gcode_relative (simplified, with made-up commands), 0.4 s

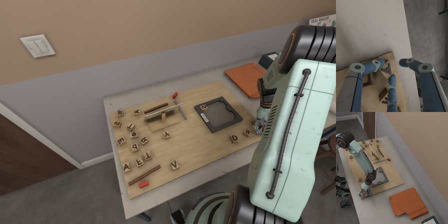R 213 -438 44, -42 -12 -90, -67 71 22, 40, tips 0 -28 147, 23 14 146, -25 15 147. Base. Camera 41 180 711, 56 -25 -79, -40 -92 0

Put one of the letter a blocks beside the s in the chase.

G91 G1 X0.0 Y0.0 Z4.5 A0.0 B0.0 C0.0 S19.9
M100 (thumb) 0.0 4.5 -1.3
M100 (index) -4.7 -3.0 -2.0
M100 (middle) 6.5 -3.9 -2.4
